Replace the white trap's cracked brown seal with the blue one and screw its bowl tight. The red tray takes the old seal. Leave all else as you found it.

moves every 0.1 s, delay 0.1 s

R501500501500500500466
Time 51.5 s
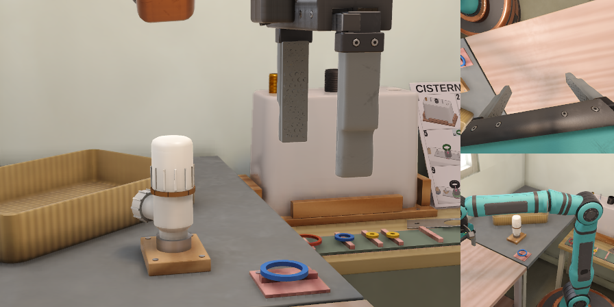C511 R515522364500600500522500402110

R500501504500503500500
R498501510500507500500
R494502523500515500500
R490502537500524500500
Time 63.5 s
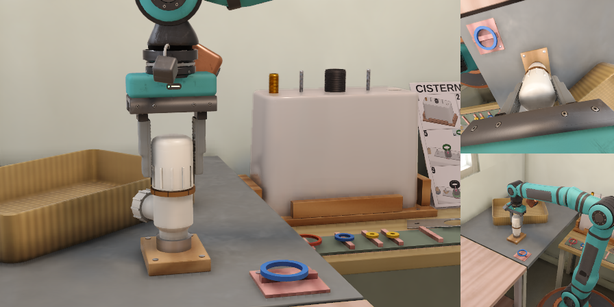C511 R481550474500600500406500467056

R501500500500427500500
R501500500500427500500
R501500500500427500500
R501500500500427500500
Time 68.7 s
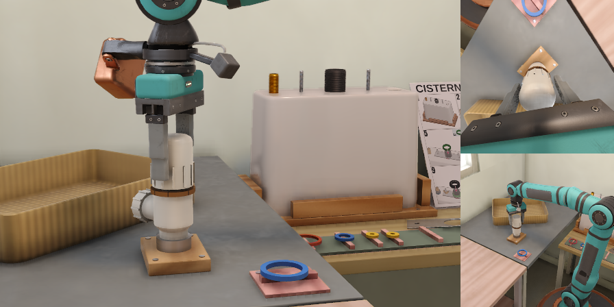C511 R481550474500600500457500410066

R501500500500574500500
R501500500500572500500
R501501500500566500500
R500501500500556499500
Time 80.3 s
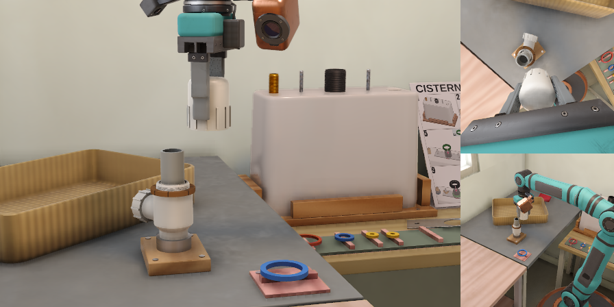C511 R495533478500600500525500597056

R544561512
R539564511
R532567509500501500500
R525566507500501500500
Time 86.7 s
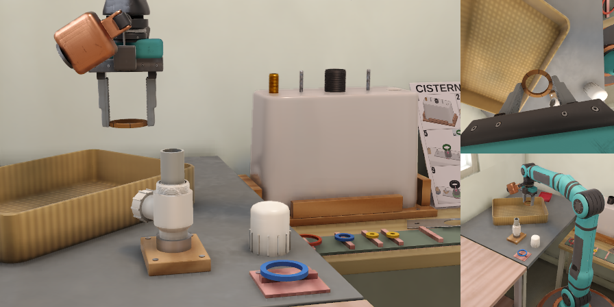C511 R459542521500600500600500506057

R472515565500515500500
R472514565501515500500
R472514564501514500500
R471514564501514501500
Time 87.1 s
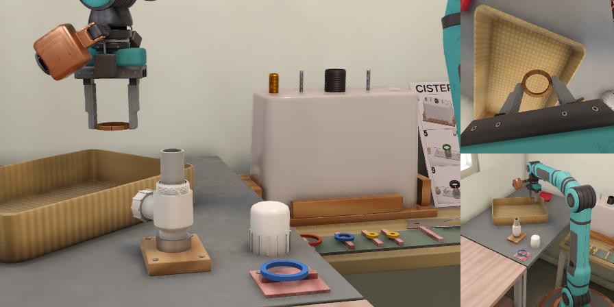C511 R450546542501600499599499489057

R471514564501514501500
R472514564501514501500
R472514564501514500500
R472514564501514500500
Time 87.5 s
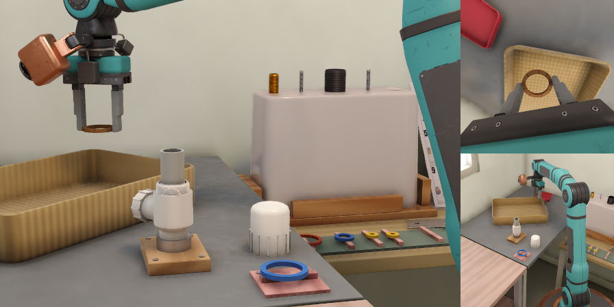C511 R440550563500600499596500474057

R472514564501514500500
R472514564501515500500
R473515563500515500500
R474519562500514500500
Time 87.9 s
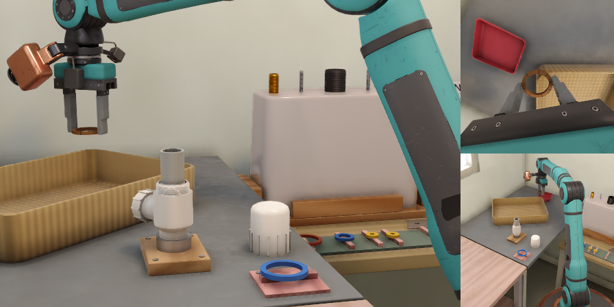C511 R430555584500600500591500458057

R476525556501514501500
R480530548501513501500
R486529533501510501500
R492524519501507500500
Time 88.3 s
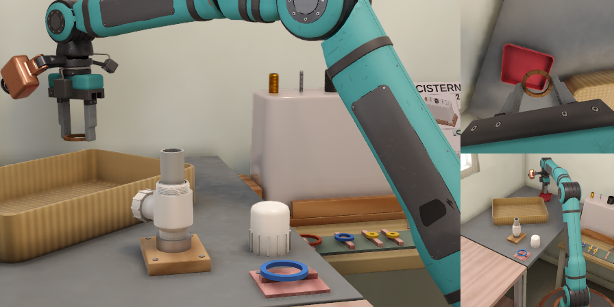C511 R422562603500600499583499444057

R497514507
R500507502500502500500
hold
hold
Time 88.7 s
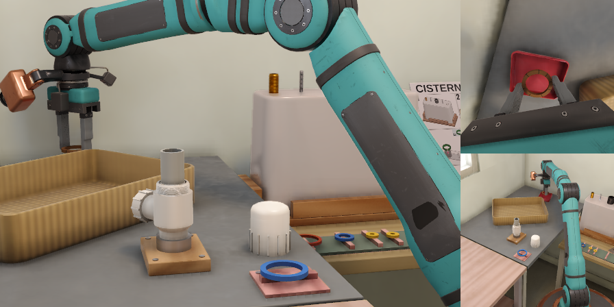C511 R420568608500600500579500439057

R501500499
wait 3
R501499498
hold
hold
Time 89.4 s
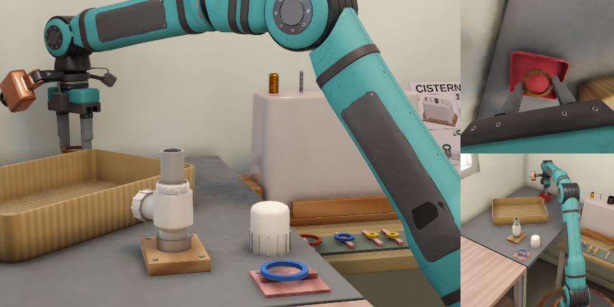C511 R420569608500600500579500439057

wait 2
R501504499
R501509499
R501517499
R501522500
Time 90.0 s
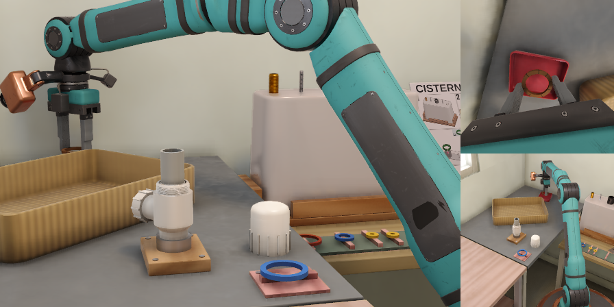C511 R420570608500600500579500439057

R501521500
R502517499
R501512499
R501509499
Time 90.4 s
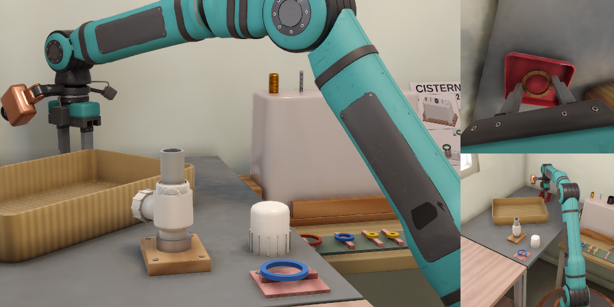C511 R420576608500600500579500439057

hold
hold
hold
hold
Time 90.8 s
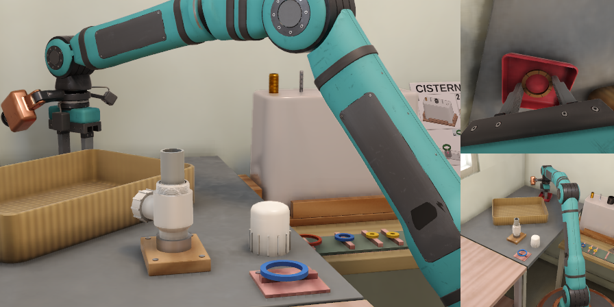C511 R420578608500600500579500439057

R501500500500500500510
R501499500500500500506
R501494499
R501488499500500500511
R502474497
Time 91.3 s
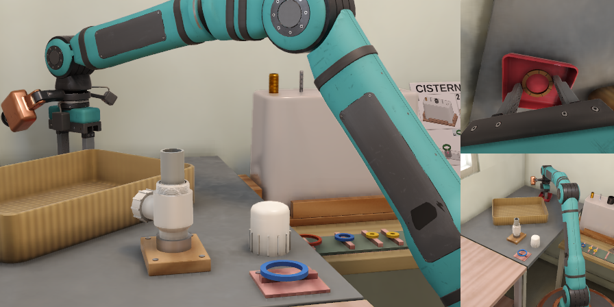C511 R420578608500600500579499439063

R504461494501499500500
R511452483501496500500
R519450470500491500500
R527458457500486500500
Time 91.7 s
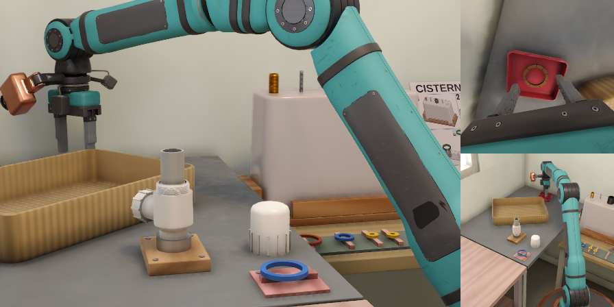C511 R421568606500600500580500440074

R533467448500482500500
R537477443500480500500
R538483440500479500500
R539486438499479500500
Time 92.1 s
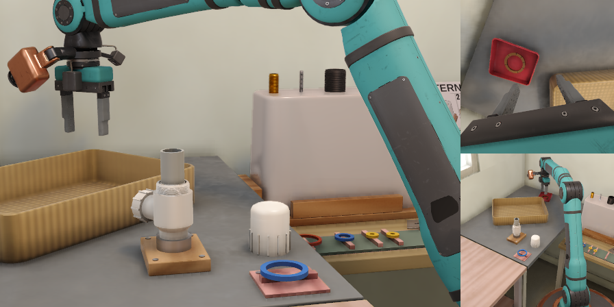C511 R430556591500600500589500455074

R539487438499479500500
R539488438499479500500
R539488438500479500500
R539488438500479500500
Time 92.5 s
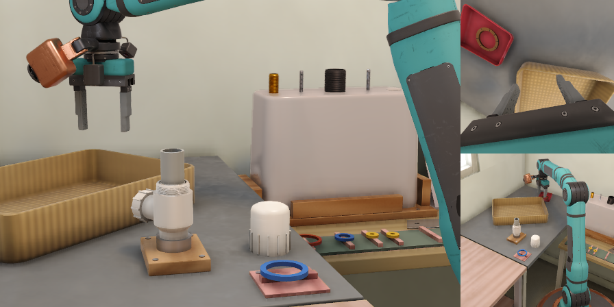C511 R442551571500600500597500478074

R539488438500478500500
R539488438499478500500
R539488438499479500500
R539488438499479500500
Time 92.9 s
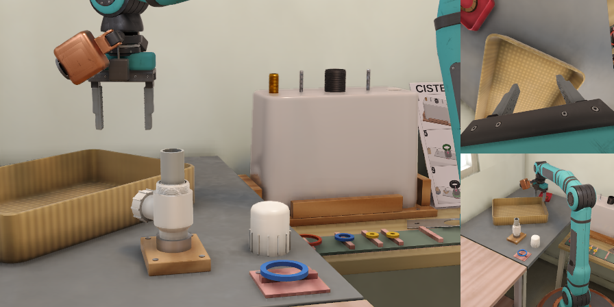C511 R455548551500600501600500502074

R539488438500479500500
R539488438500478499500
R539488438499478499500
R539488439499479499500
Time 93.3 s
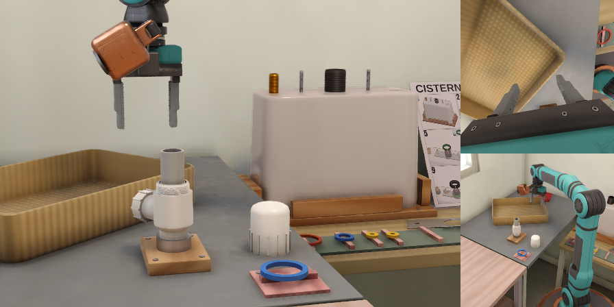C511 R468544531500600501596500526074

R539489439499479500500
R539489439499479500500
R539488439499479500500
R538488438499478500500
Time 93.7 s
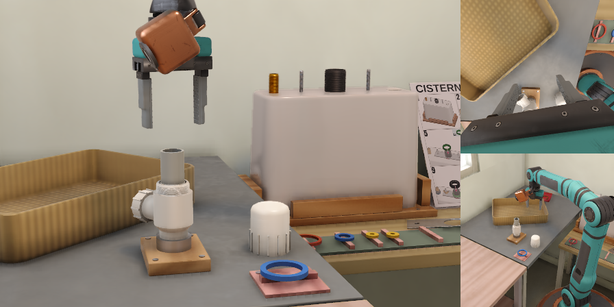C511 R480540511500600501587500549074

R538488438500478500500
R538488438500478500500
R539488439499479499500
R539488439499479499500
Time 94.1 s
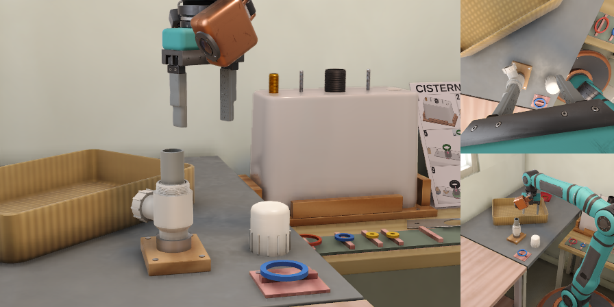C511 R492536491500600501573500569074

R539490439499479499500
R538494438499478500500
R538501439499478500500
R534516445499478500500
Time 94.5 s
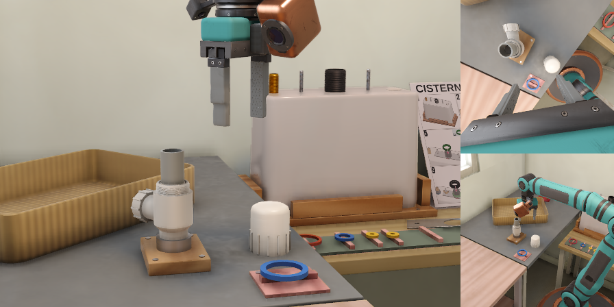C511 R505532472500600501554499584074

R530533453499479499500
R521550466499479499500
R513562478499479499500
R506566489499479500500
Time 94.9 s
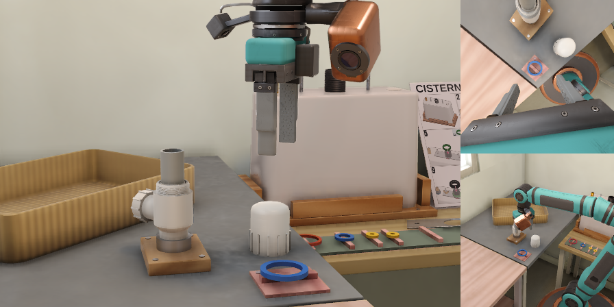C511 R515541456500600501532499595074

R503564495499481500500
R501551498499484500500
R501536500500489500500
R500520500500493500500
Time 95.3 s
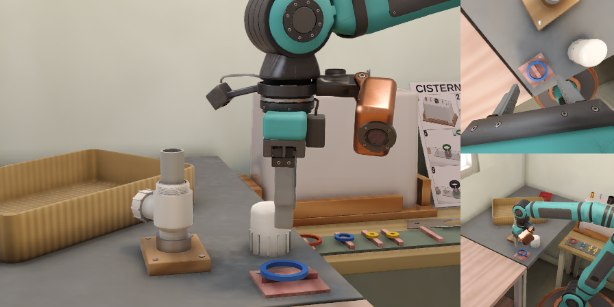C511 R517561453500600500510500599074

R501510500500497500500
hold
hold
hold
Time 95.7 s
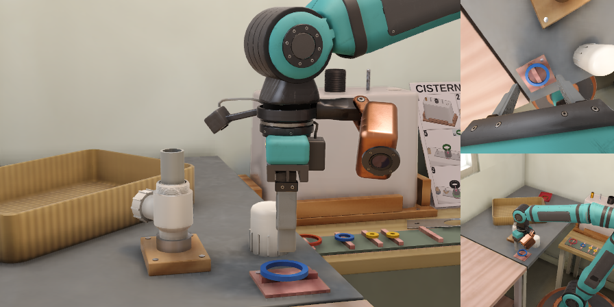C511 R517566453500600500504500600074

hold
hold
R500501501
R499501502
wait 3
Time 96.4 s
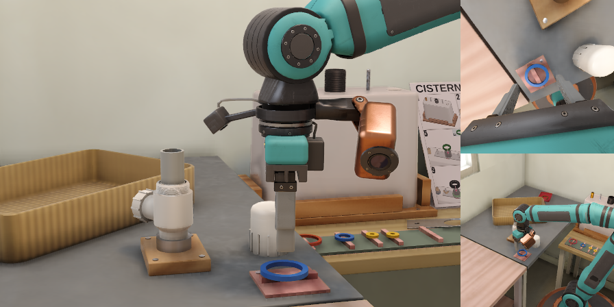C511 R516566453500600500505500600074

R501505500
R501511499
R501519499
R501525500
R501525500
